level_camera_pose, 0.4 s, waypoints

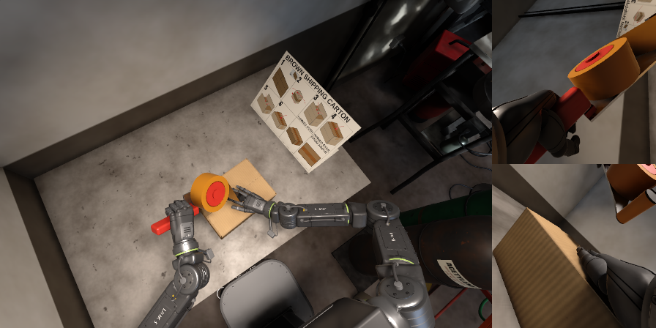R 71 1004 195, -38 91 18, -83 -42 38, 24, tips 44 88 62, 22 120 81, 4 129 85, -15 122 82, -34 104 70. L -138 730 145, -57 50 65, -25 65 -72, 0, tips 3 -23 100, 16 -27 76, 5 -24 70, -7 -21 67, -15 -23 66. Base. Camera 1821, 8 94 34, 100 -8 0
R518751299462591518417458538024t500500500i500500500m500500500r500500500l500500500 L465683286443550565475565428000t500500500i500500500m500500500r500500500l500500500 B500500500

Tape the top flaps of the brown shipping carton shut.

R518754299466593516416462539009t500500501i500495506m502487513r500495505 L485677301449536578444555438000t500498500m500500496r500501495l502500497
